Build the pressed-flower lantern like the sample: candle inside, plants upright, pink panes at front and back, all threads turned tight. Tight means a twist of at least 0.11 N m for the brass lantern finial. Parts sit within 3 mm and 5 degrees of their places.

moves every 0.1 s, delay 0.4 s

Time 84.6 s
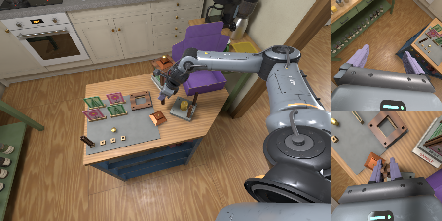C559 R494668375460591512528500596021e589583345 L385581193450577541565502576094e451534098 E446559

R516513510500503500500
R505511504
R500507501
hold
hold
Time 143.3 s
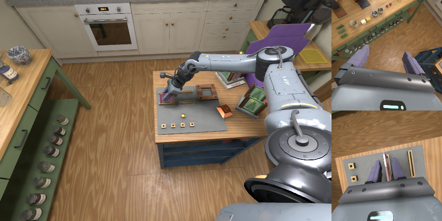C558 R499679382451587497494500600030e588584345 L387580194450577541565502576094e452534098 E446559

hold
hold
hold
R500498500
R500491500
R501482501
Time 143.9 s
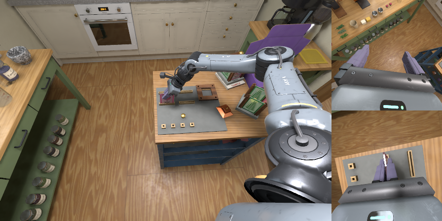C558 R499679382451587497495500600008e588585345 L387580194450577541565502576094e452534098 E446559

R506478501500501500500
R511478501500504500500
R521482502500510500500
R529485502499515500500
R533487502499517500500
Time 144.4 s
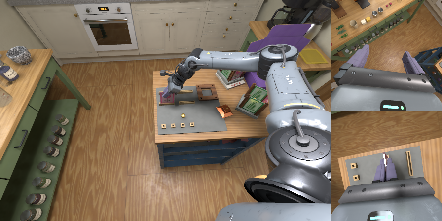C558 R500674382451587498495500600007e590583345 L387580194450577541565502576094e452534098 E446559

R533488503500518500500
R534489504500518500500
R535489504500518500500
R535490503500518500500
R534491503500518500500
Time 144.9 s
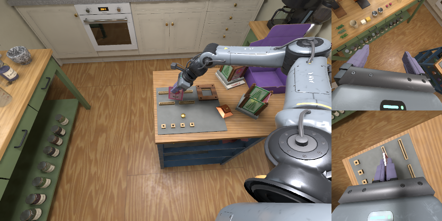C558 R513665383452587509519500598007e603574340 L387580194450577541565502576094e452534098 E446559

R535491503500518500500e519485483
R535491503500518500500
R535490503500519500500
R535490503500519500500
R536491503500518500500
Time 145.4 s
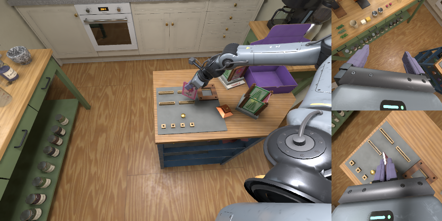C558 R531660385457587524549500587007e616562332 L387580194450577541565502576094e452534098 E446559

R536492503500518500500
R535491502500518500500
R535491502500518500500e511492484
R536492502500518500500
R536492502500518500500
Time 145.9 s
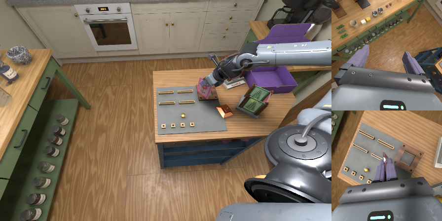C558 R553654386469587539579500562007e625554322 L387580194450577541565502576094e452534098 E446559

R536492502500518499500
R536491502500518499500
R536491501500519500500
R536492501500519500500
R536493501500518500500e505497489
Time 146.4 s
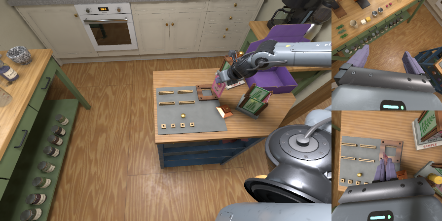C558 R573649387485587547595500531007e630549313 L387581194450577541565502576094e452534098 E446559

R536492502500518500500
R536492501500518500500
R536492501500519500500
R536493500500519500500
R536494500500518499500
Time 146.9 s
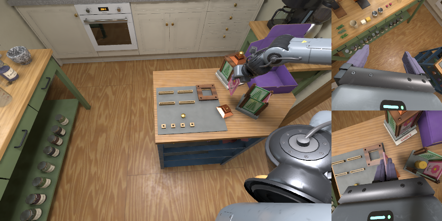C558 R593645388502587549600500495007e633544306 L387580194450577541565502576094e452534098 E446559

R536495500500518499500
R535496501500518500500e501501499
R529499500500514500500e501503500
R523503500500510500500e501504501
R514507500500506500500e500503502
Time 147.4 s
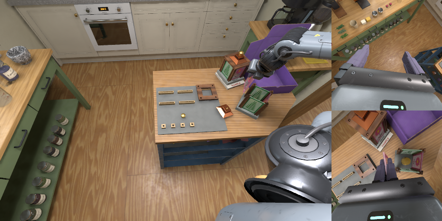C558 R613641388519587546592500461007e634542303 L387580194450577541565502576094e452534098 E446559

R505508500
R501506500
hold
hold
hold
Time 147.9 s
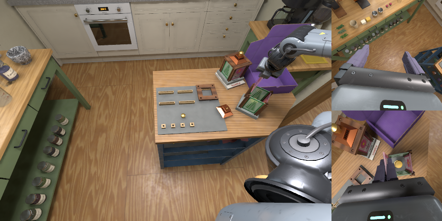C558 R626642388528587541582501443007e635543303 L387580194450577541565502576094e452534098 E446559

R499500500
R499502500
R499504500
R500505500
R500505500
R500505500
R500506500
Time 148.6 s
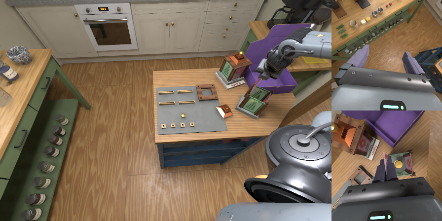C558 R626644388528587541582500443007e634543303 L387580194450577541565502576094e452534098 E446559

R500506500
R500505500
R501505500
R501504500
hold
